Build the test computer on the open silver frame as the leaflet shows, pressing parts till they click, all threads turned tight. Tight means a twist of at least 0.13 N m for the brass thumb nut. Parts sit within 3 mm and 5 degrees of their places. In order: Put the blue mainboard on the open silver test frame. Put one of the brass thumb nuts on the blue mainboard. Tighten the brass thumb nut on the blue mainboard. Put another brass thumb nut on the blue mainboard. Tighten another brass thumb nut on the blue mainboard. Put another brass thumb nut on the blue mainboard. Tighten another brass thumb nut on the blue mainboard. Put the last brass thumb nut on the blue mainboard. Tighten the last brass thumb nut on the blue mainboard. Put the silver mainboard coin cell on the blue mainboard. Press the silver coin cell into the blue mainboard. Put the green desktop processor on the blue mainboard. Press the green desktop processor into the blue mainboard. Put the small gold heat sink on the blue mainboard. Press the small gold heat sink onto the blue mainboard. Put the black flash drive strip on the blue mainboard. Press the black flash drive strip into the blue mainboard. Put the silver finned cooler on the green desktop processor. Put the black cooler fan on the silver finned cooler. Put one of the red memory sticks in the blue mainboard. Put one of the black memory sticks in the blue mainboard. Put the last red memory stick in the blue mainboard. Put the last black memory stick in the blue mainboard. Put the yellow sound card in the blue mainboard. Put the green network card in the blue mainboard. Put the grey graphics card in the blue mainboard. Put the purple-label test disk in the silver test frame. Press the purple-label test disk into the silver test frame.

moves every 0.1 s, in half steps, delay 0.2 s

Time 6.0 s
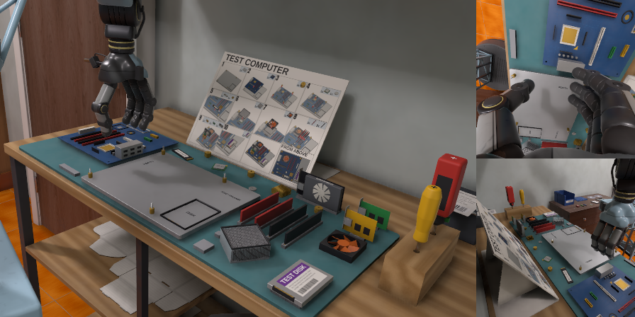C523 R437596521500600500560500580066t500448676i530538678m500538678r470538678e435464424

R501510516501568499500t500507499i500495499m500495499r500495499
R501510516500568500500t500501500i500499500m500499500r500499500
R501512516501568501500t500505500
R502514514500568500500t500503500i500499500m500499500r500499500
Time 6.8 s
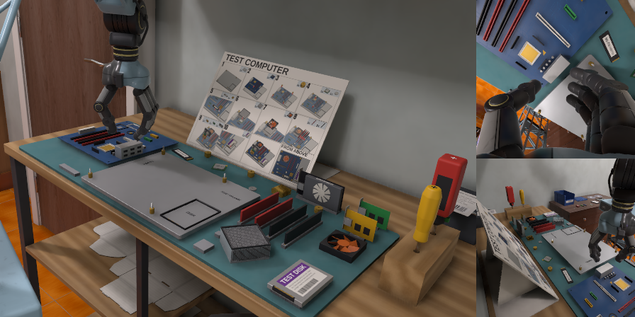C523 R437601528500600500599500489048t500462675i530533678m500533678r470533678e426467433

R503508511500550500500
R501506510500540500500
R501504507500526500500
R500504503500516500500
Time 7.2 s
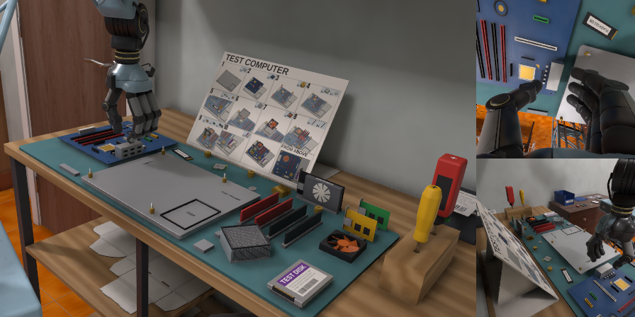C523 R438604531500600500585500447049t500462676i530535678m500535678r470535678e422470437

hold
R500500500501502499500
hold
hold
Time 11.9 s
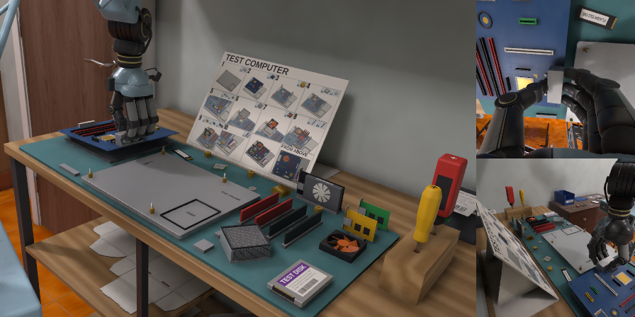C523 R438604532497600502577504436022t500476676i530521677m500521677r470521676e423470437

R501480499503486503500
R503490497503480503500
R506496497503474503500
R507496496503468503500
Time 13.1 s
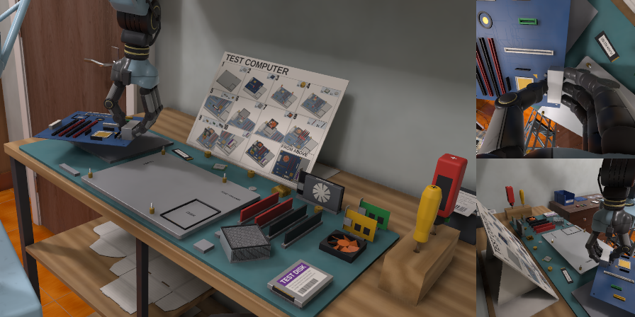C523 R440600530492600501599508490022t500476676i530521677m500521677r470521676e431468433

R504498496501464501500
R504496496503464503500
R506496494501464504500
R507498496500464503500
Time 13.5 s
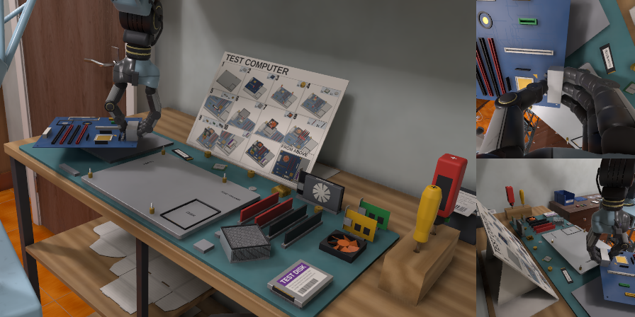C523 R441600529492600499598508517022t500476676i530521677m500521677r470521676e434469433

R504498496500464503500
R504498496500466503500
R506498494500466503500
R504498496500464503500
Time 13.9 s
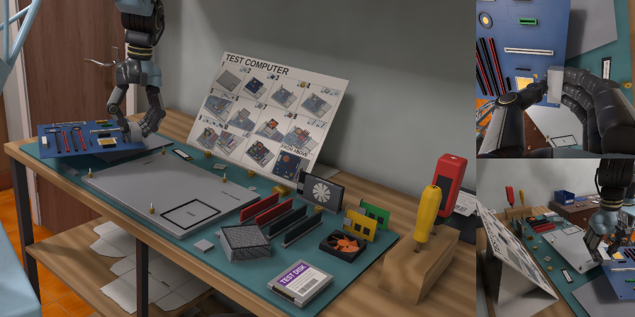C523 R442600528493600497590508543022t500476676i530521677m500521677r470521676e437470433

R504496496498464504500
R506496494498464504500
R506498494499464501500
R503498494499464501500
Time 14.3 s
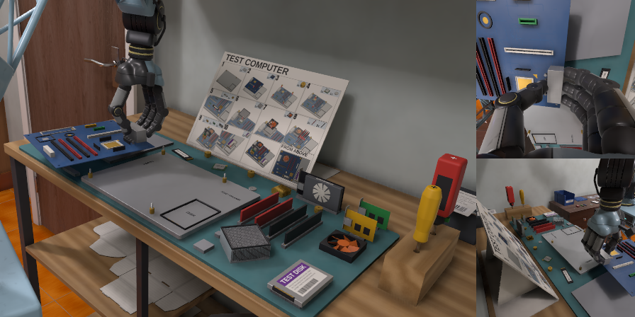C523 R444600527493600494575509565022t500476676i530521677m500521677r470521676e439470433

R504498496499464501500
R507496496498466504500
R504496496498466504500
R504498496499464501500e517504498
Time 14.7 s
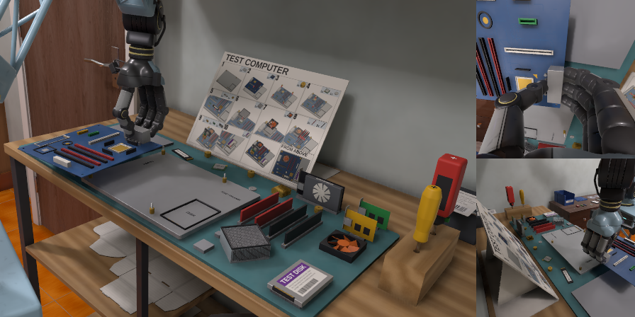C523 R445601526496600493554508584022t500476676i530521677m500521677r470521676e442471433

R503498494499464501500
R506498494497464503500
R506496494497464503500
R504498496499464501500
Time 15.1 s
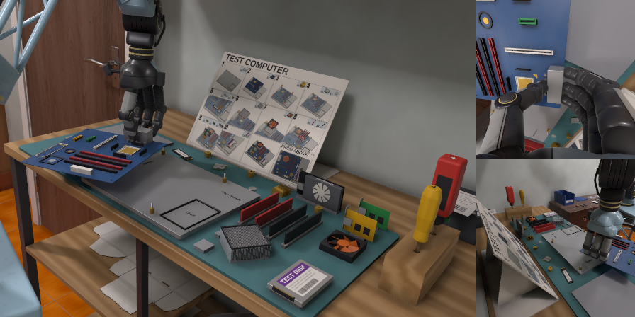C523 R445601525497600492530508595022t500476676i530521677m500521677r470521676e444471432

R503498494499464501500t500530485m500488497r500490498
R506498494496464501500
R506498494496466501500
R504498496497466500500
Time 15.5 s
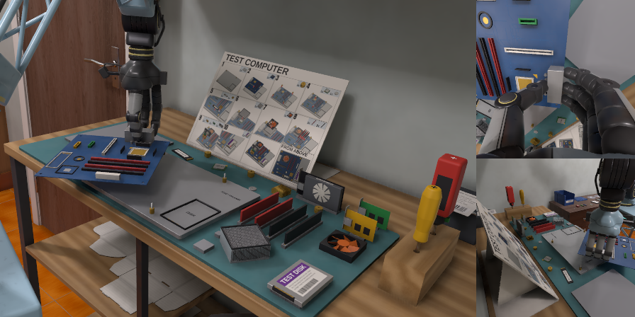C523 R447601524500600492503508600022t500476676i530521677m500521677r470521676e447472431

R503498494497464500500
R503498494497464500500
R506498494496464501500
R504496496497464500500
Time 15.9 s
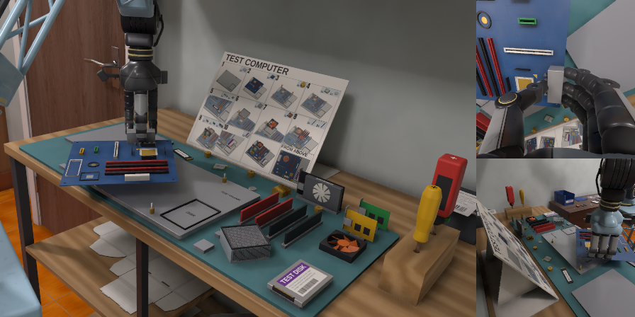C523 R448601524502600491476509597022t500476676i530521677m500521677r470522677e448472431

R504496496497464500500
R506496494497464500500
R506498494497466500500
R503498494497468500500
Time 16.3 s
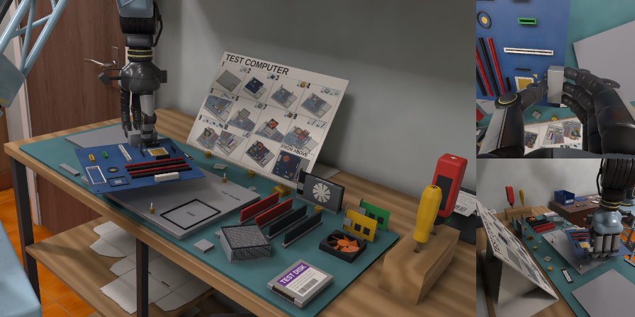C523 R449601523505600492451509587022t500476676i530521677m500521677r470522677e451472429

R502498496497470500500
R504498496497474500500e514502495
R504496496496480498500
R503496497497484497500
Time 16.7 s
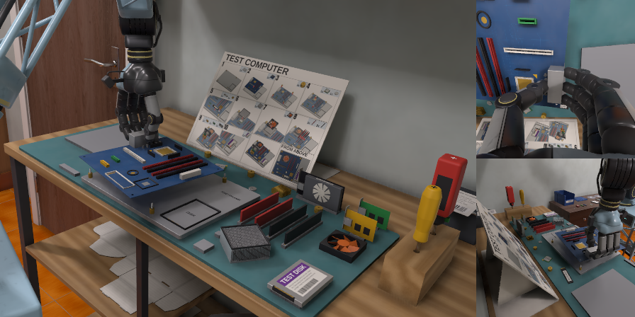C523 R449602522506600493432509573022t500476676i530521677m500521677r470522677e453472428

R499496499499488499500
hold
R501496499496498498500
hold
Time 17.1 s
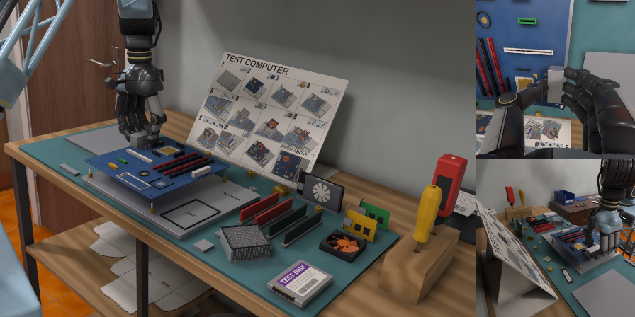C523 R450602521507600494424509565022t500476676i530521677m500521677r470522677e455472427

hold
R499496499499500499500
hold
hold
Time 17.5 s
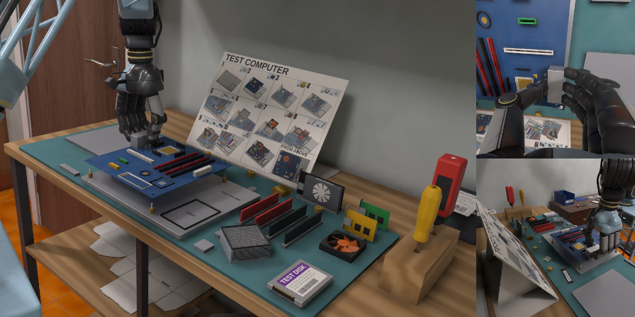C523 R450602521507600494424509564022t500476676i530521677m500521677r470522677e455472427

hold
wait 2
R499498499
hold
hold
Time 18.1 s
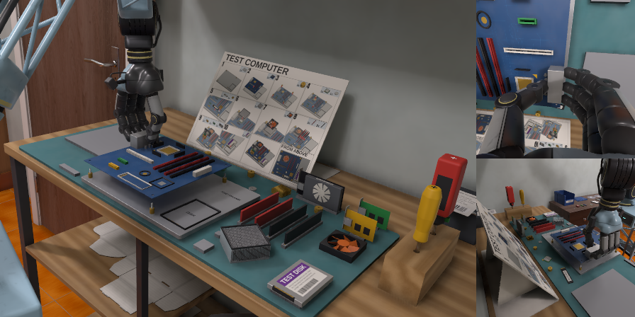C523 R450602521507600494424509564022t500476676i530521677m500521677r470522677e455472427

R501496499
hold
R500500500
R500506500
R500514500496500498500
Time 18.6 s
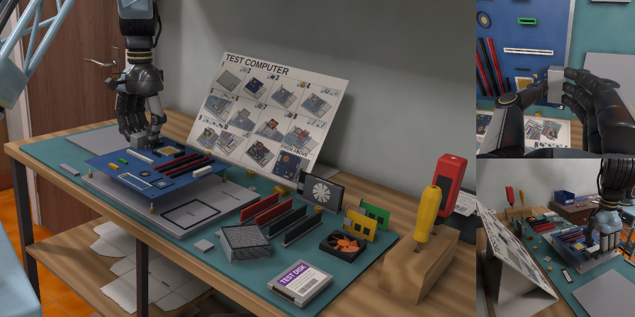C523 R450602521507600494424509564022t500476676i530521677m500521677r470522677e455472427

R500518500
R500518500
R500516500
R500512500
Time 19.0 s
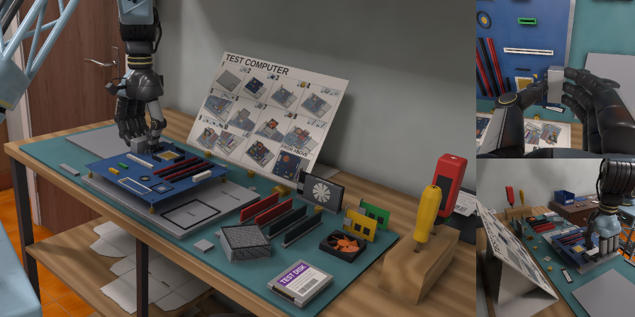C523 R450606522507600493424510564022t500476676i530521677m500521677r470522677e455473429

R500510500
R501506499
Rt500530485i500489497
hold
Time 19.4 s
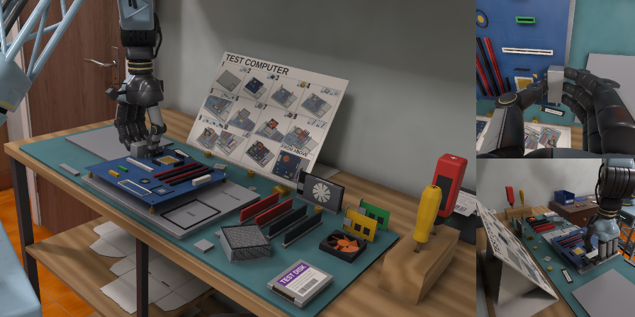C523 R450608522506600493424510564022t500476676i530521676m500521677r470522677e456475431

hold
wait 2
R500500500499502499500
hold
hold
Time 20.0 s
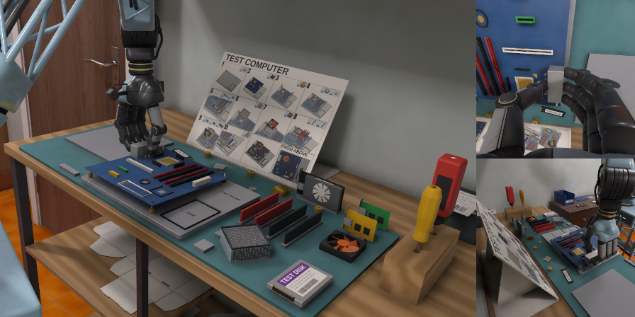C523 R450609522506600492424509564022t500476676i530521676m500522677r470522677e456475431

R499498501499502496500
hold
hold
hold
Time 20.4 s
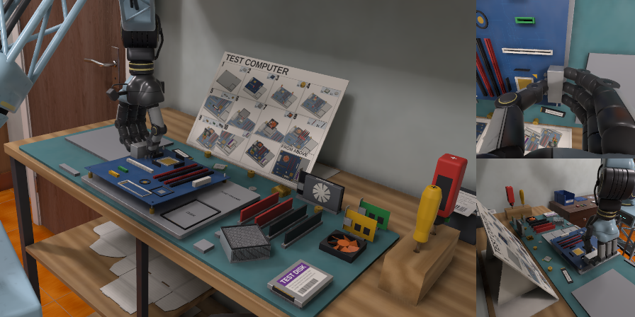C523 R450609522506599492425510565022t500476676i530521676m500521677r470522677e456476431

hold
R501496501
R501496501499502499500
hold
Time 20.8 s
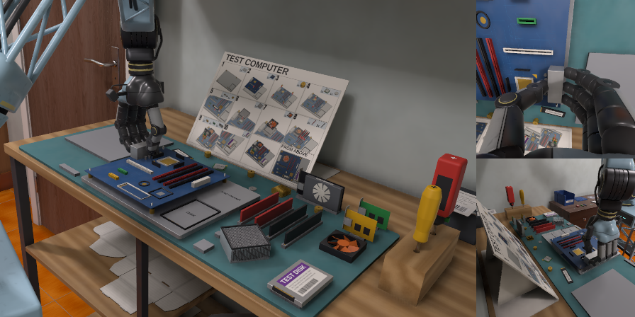C523 R450609522506600492425510565022t500476676i530521677m500522677r470522677e456476432

hold
R500496503499502499500
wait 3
R501496501
R500496500499498499500
R501498499
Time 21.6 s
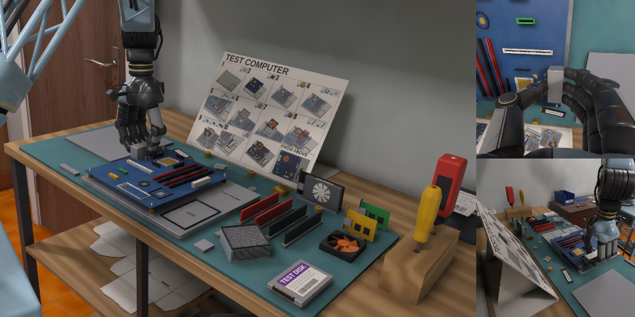C523 R450609522506600492425509566022t500476676i530521677m500522677r470522677e456476432

hold
R500498497497500497500
hold
hold
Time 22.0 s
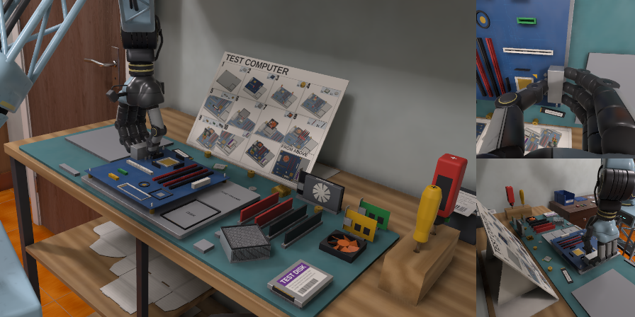C523 R450610522506600493425509565022t500476676i530521677m500522677r470522677e456476431

hold
R501498499500500500500t500516494i500494499m500494499r500494499
Rt500499500i500499500m500499500r500499500
Ri500501500m500501500r500501500
hold
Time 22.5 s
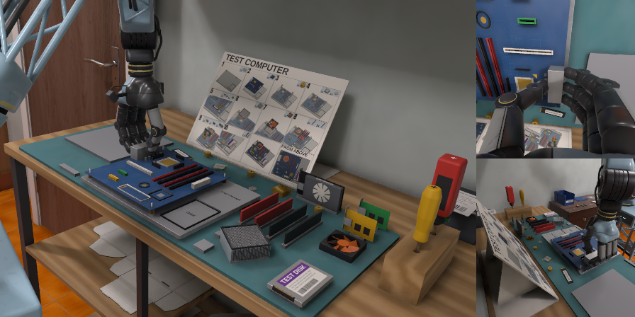C523 R450610522506600493424509565023t500476676i530522677m500522677r470522677e456475431

Rt500500499i500501500m500501500r500501500
Rr500501500
Rt500495500i500505500m500505500r500505500
Rt500491500i500509500m500509500r500509500
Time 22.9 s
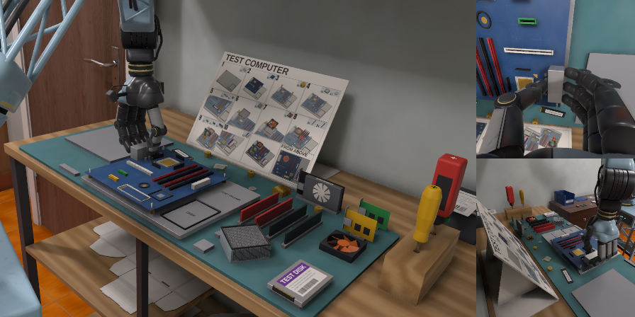C523 R450609522506600493424509565027t500474676i530524678m500524678r470524678e456475431

Rt500492500
Rt500496500i500504500m500504500r500504500
hold
hold
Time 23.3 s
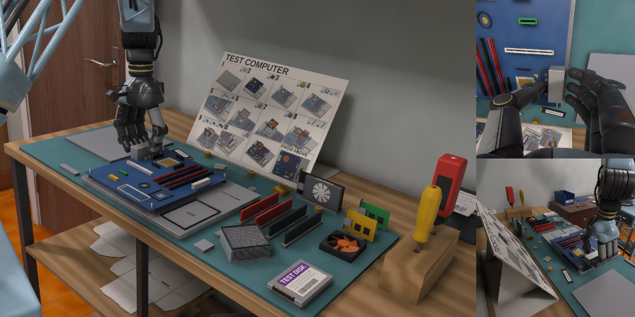C523 R450609522506600493424510565042t500467676i530532678m500532678r470532678e456475431

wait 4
R500492500503498503500
R500482500504498504500
R501472499508500506500
R500470497510500507500
R500474497507500507500
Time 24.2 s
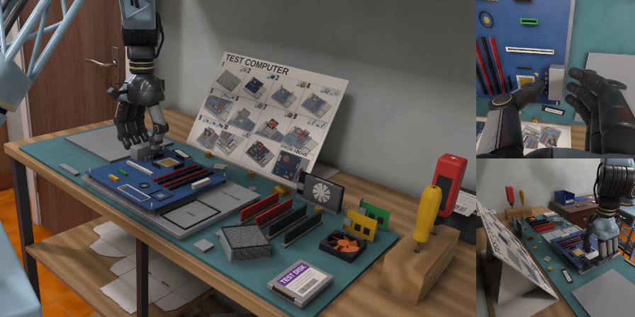C523 R450607522504600495424507564043t500466676i530532678m500532678r470532678e457475430

R501484499504500504500
R501494501503500503500
hold
hold
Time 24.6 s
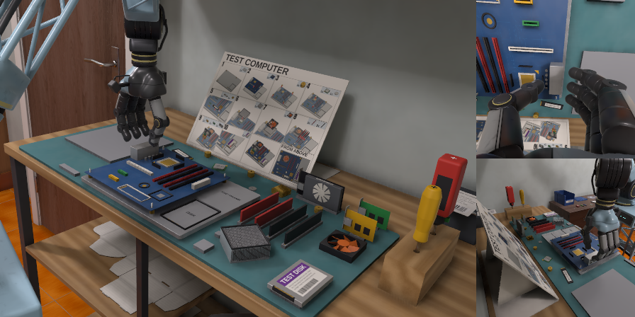C523 R450603522501600500424501565043t500466676i530532678m500532678r470532678e457471424

hold
Rt500497501i500505502m500503501r500504502
Rt500483505i500523504m500517504r500523504
Rt500462506i500556500m500538505r500556500
Rt500449501i500571488m500548501r500571489
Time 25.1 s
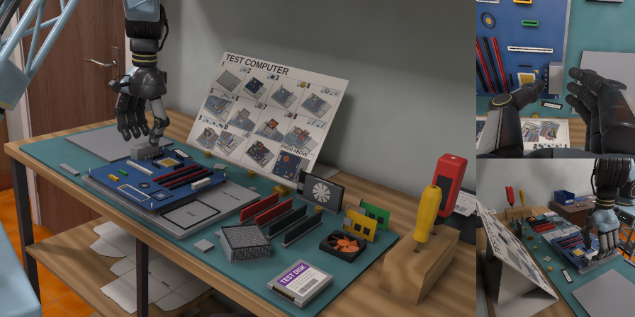C523 R450602522500600500424500565043t500466676i530533678m500532678r470533678e458471424

Rt500456496i500562480m500542496r500562480
Rt500471493i500541479r500540478
Ri500520487r500522485
Ri500511491
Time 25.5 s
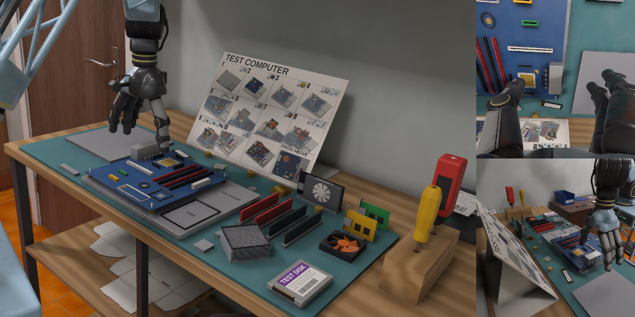C523 R450603522500600500424500565136t500421681i530602672m500580681r470603673e458471424

Rt500497499r500505496
R500494500t500502500m500497500
R500484500t500507500i500501499m500493500
R508484503500498500500t500510500m500491500
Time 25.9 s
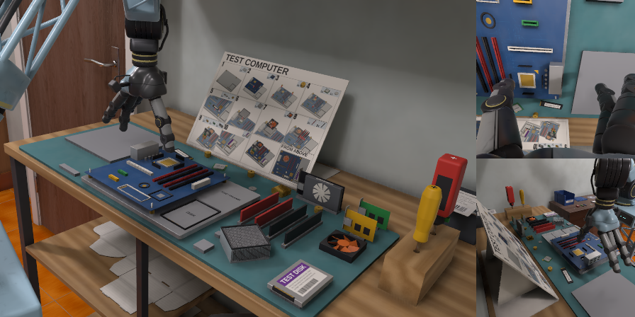C523 R450603522500600500424500565152t500407676i530623658m500590678r470624657e458471424

R522494512500496500500t500510499m500490499
R545510524501490501500t500509499m500490499
R566526534501484501500t500508499m500490499
R582534543501480501500t500507500m500490500
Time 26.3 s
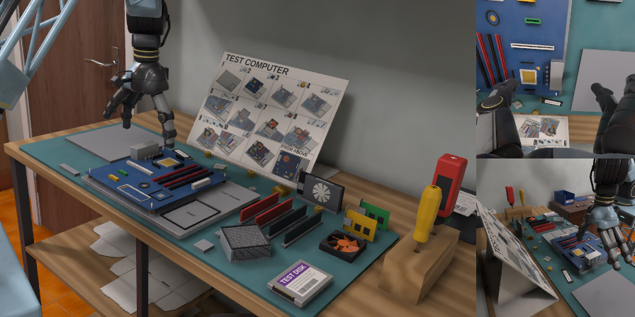C523 R452600523500600500423500563140t500417676i530625657m500580679r470625657e458471423

R591540552503476503500t500507500m500489500
R593540552503476503500t500507500m500489500e571570532
R589538548503478503500t500507500m500488500
R578532542501482501500t500508500m500489500
